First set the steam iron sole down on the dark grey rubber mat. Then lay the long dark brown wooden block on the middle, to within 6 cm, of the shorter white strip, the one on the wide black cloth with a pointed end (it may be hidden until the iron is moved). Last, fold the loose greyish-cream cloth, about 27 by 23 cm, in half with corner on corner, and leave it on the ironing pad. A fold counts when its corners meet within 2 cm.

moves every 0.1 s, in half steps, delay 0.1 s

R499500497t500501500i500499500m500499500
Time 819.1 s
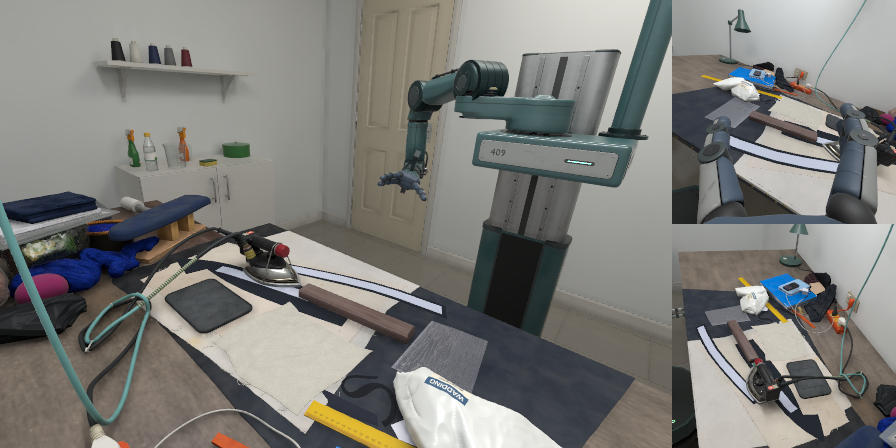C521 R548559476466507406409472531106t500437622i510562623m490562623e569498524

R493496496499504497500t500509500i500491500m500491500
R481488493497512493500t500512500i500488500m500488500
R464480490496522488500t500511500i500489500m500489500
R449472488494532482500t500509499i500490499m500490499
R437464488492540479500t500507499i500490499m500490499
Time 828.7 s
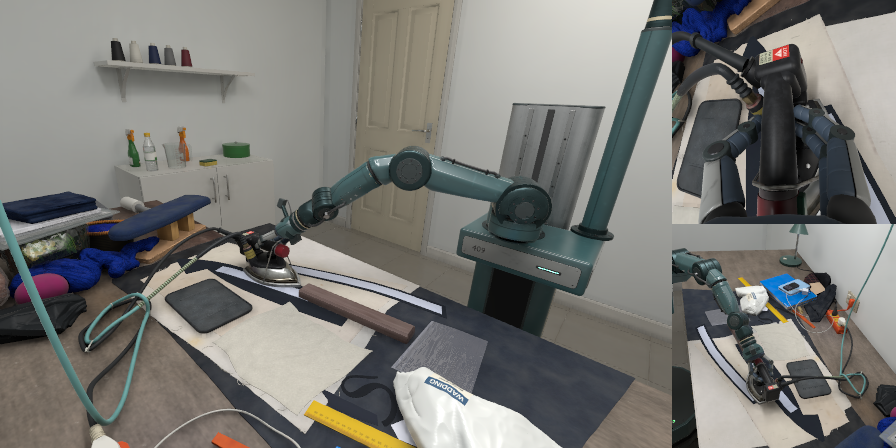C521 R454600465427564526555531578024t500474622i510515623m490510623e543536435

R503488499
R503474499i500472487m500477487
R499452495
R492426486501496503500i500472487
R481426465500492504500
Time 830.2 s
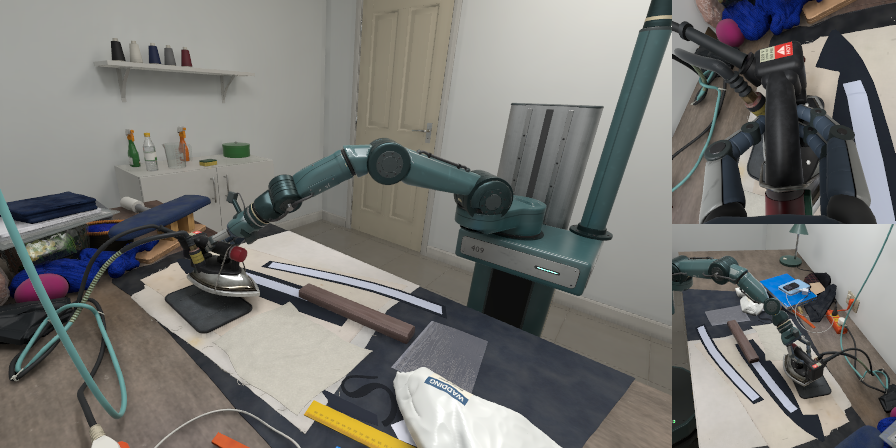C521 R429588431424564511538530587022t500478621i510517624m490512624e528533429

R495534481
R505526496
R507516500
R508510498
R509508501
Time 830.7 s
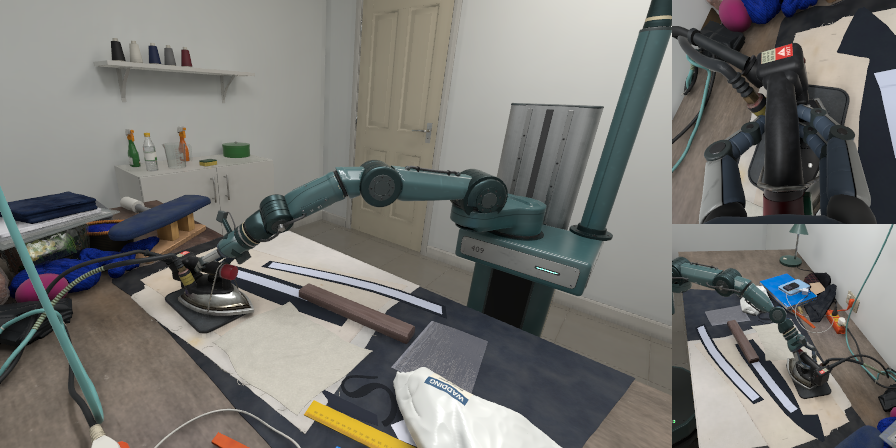C521 R426598426423563508534531589022t500478621i510517624m490511624e525544428

hold
hold
Rm500477487
R507490500500500500500
hold
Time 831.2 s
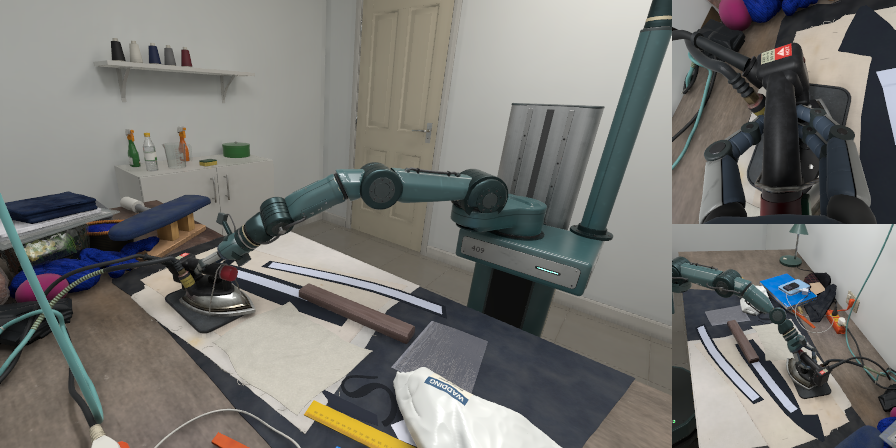C521 R426599426423563508534531589021t500478621i510517624m490510623e525545428

hold
hold
hold
R509488501
hold
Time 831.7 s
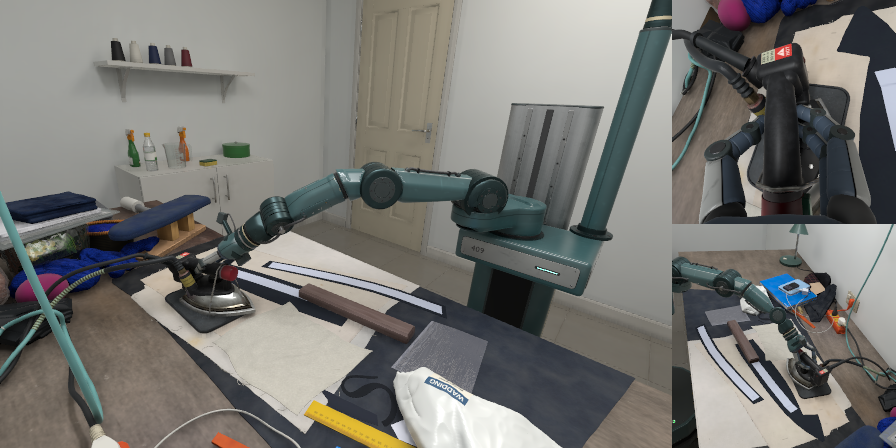C521 R426598426423563508535531589021t500478621i510517624m490510623e525544428

hold
R507490497
R504498498500500500500t500527487i500473488m500479489
Rt500513496i500487496m500490496
Rt500499500i500500501m500501500
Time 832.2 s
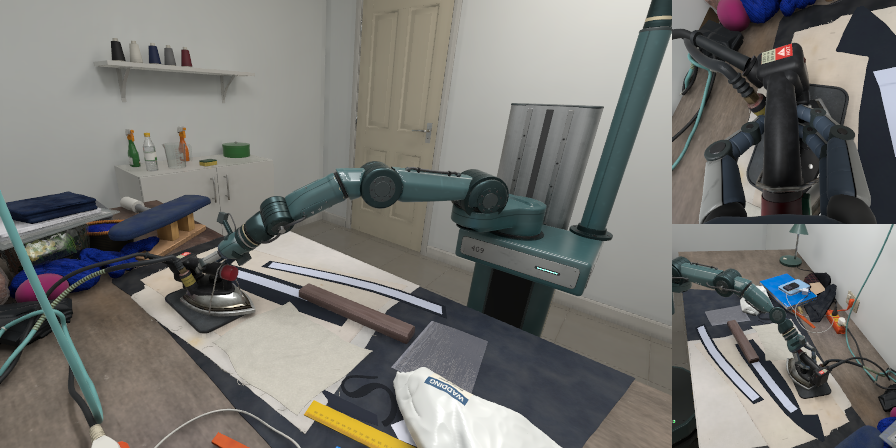C521 R426598426423563509535531588021t500478621i510517624m490511623e525544428

Rt500498500i500502500m500502500
Rt500497500i500502500m500502500
R504498500t500496500i500502499m500502499
Rt500490501i500511499m500513499
Rt500492501i500511498m500518498
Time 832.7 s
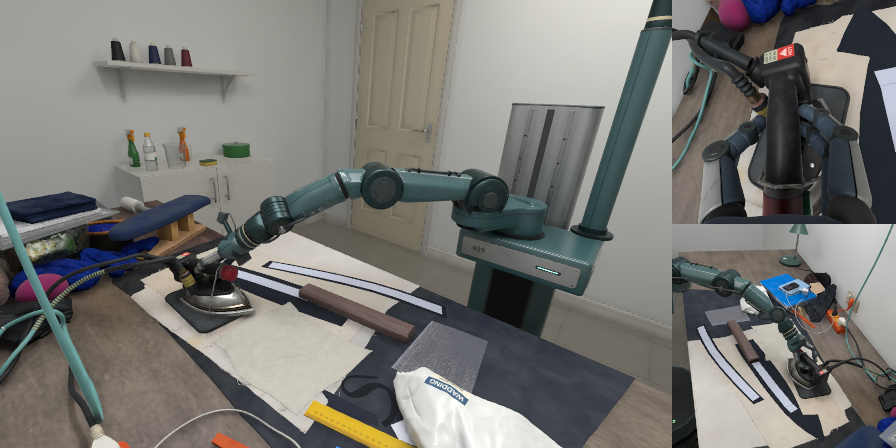C521 R426598425423563508535531588029t500475621i510521625m490516624e525545428

Rt500496500i500508498
Rt500501500i500502499m500507499
Rm500501500
Rm500498500
hold
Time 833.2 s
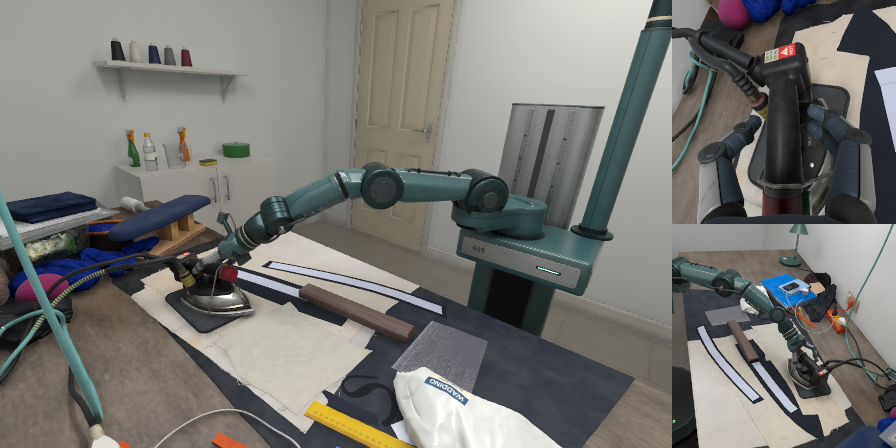C521 R426598426423564508535531588046t500470622i510530623m490530623e525545428

hold
hold
hold
R504496500500498500500
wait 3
R513490501t500493500i500506500m500506500
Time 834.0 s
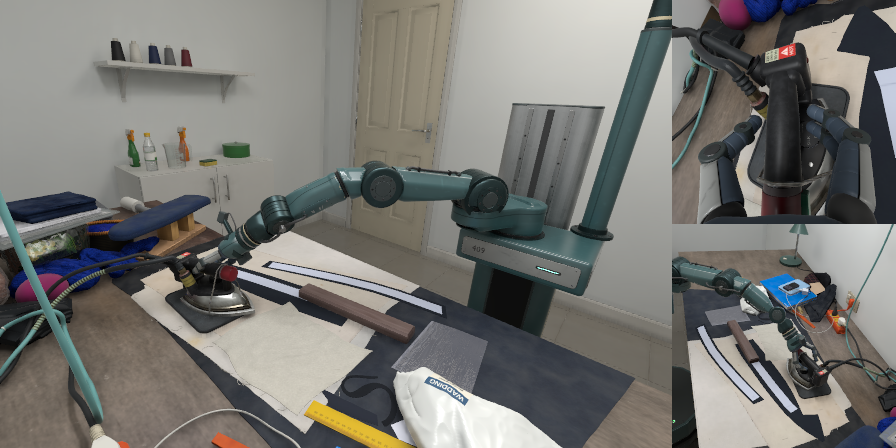C521 R426598426423564508534531589045t500470622i510530623m490530623e525544428

R528480501t500488500i500511500m500511500
R545460495
R561442493t500493500
R575438492500502496500m500503500
R584444493500502493500
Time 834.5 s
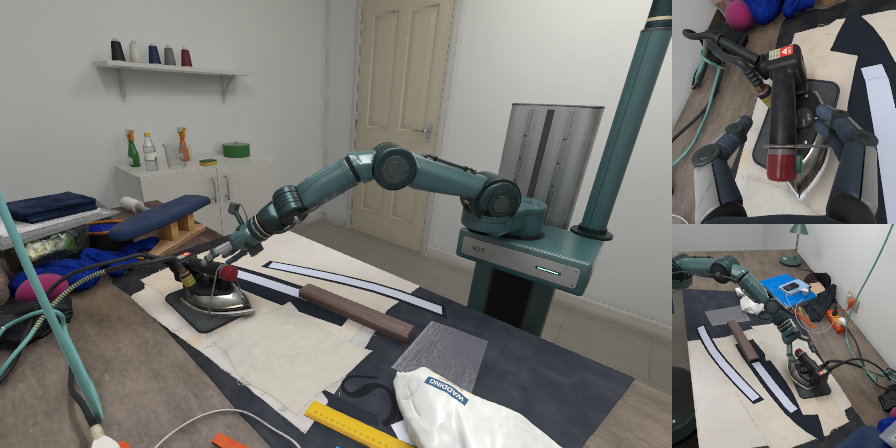C521 R435590425423563507534531589066t500459622i510539623m490539623e532531424

R592458491502502489500
R599472488502504485500
R600484486503504483500
R600494486502504482500
R601498489502504482500
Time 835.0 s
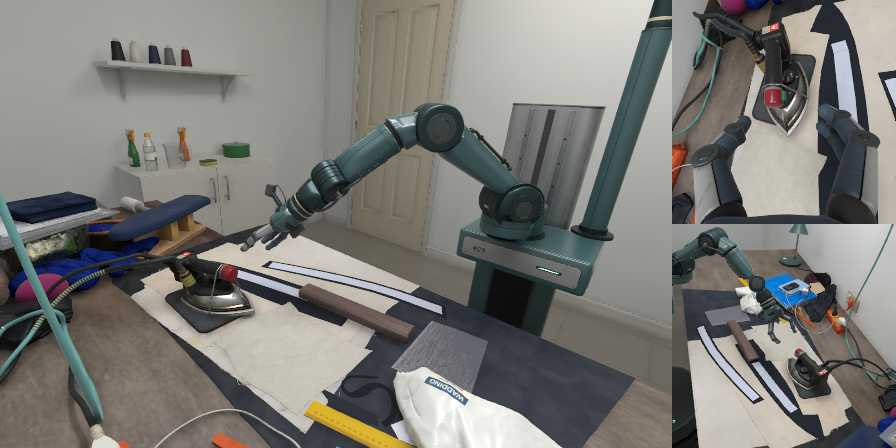C521 R460580422430571510539526588067t500458622i510540623m490540623e550511418

R601500489503506480500
R602506487503506480500e561472481
R601512489503504480500e560478483
R599520488503504480500
R596528488502504482500
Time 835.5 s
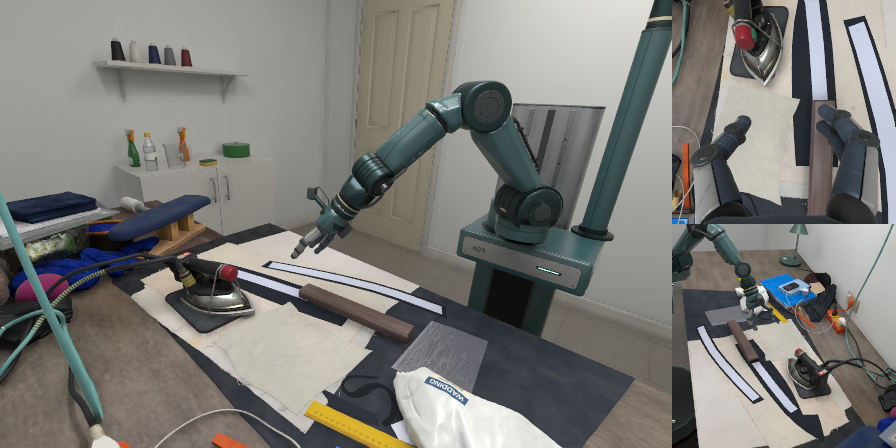C521 R489581418443581514546517587067t500458622i510540623m490540623e568502414

R593534489502504482500
R593536489502504482500
R586534489503504483500
R577530493502504485500
R559524496500502488500
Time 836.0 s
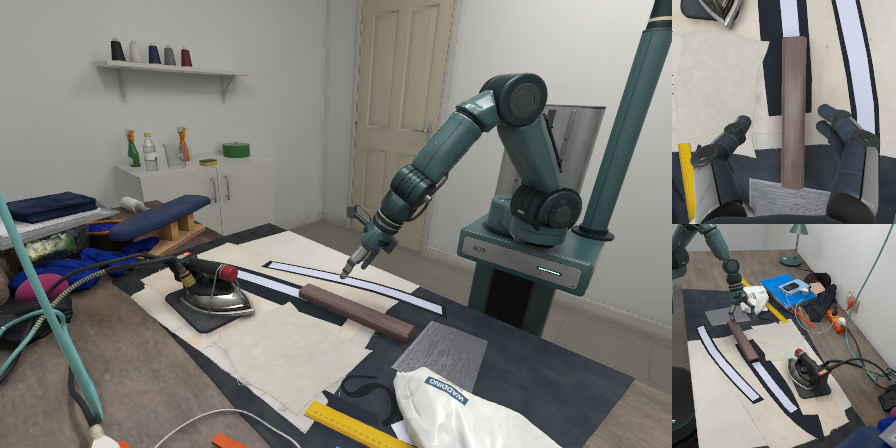C521 R515590415457589517551508586067t500458622i510540623m490540623e579499410

R539516498501502491500
R519508500
hold
hold
hold
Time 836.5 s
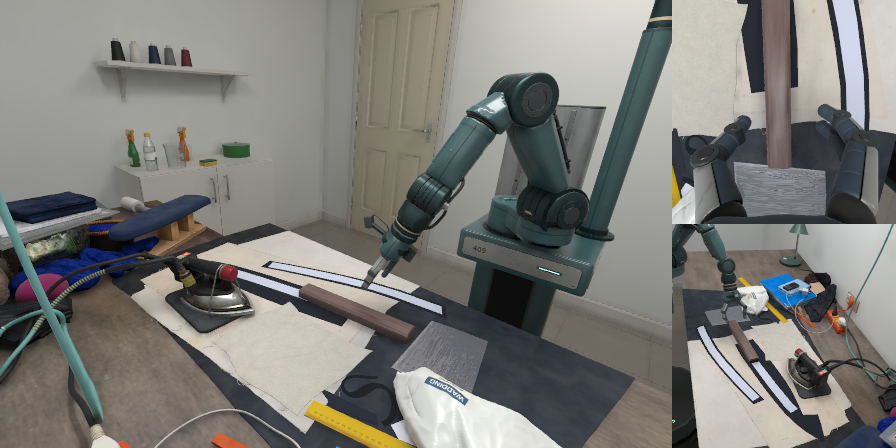C521 R524594414463591519553504585067t500458622i510540623m490540623e582499409

hold
hold
R496500502
hold
R498500503
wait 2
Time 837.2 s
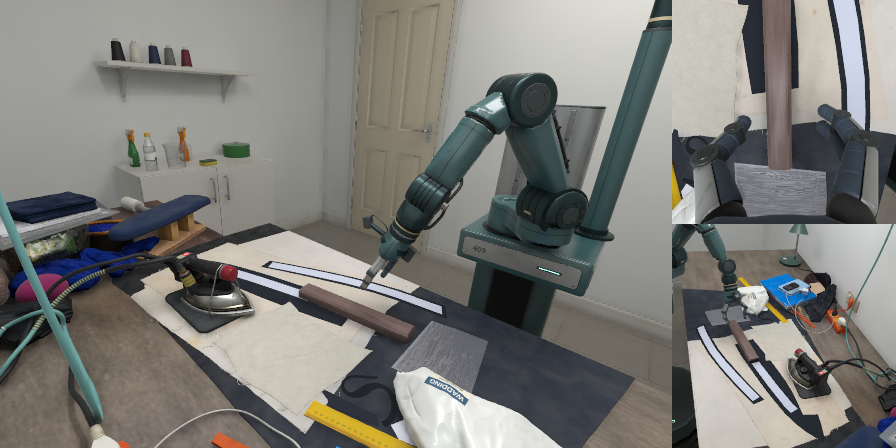C521 R524594414463591519553504585067t500458622i510540623m490540623e582499409

hold
R490514505
R479530508
R465548511
R458560514501500503500
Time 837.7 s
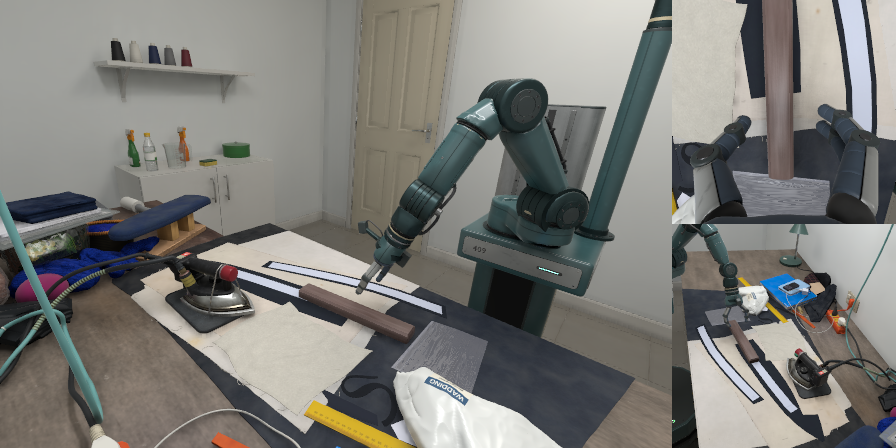C521 R520599415463591519553504585067t500458622i510540623m490540623e578501409

R464564513
R478558510499500502500
R488546504
R496534502
R501518503
